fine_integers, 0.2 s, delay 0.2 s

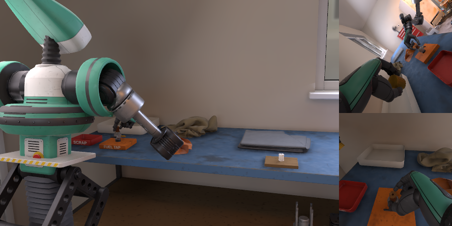R 471 0 91, 11 58 -81, 99 -17 2, 17, tips 15 24 124, 15 68 125, 6 44 74, -10 40 66, -22 39 60. L 612 268 173, 20 -51 -84, 22 86 -47, 28, tips 15 -27 124, 23 -68 125, 6 -71 125, -10 -43 56, -22 -41 51. Base. Camera -859 -789 429, 92 36 -18, 36 -93 -4
47056,-16,9125,-20303,-17273,-6788,1675,1528,2415,12410,1496,6818,12543,628,4361,7440,-973,3988,6637,-2151,3891,5988,61184,26837,17265,2443,27800,-7438,2770,1457,-2682,12406,2343,-6813,12538,595,-7089,12478,-1002,-4301,5603,-2170,-4146,5113,0,0,0

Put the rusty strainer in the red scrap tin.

47046,-13,9164,-20304,-17273,-6792,852,1481,2859,12408,1505,6204,12510,541,4375,7407,-981,4000,6597,-2116,3890,5931,61173,26861,17277,2430,27789,-7407,1254,1771,-5187,11595,2215,-5436,12139,597,-6064,12099,-1015,-4329,5580,-2105,-4061,5191,-17,-2,-2
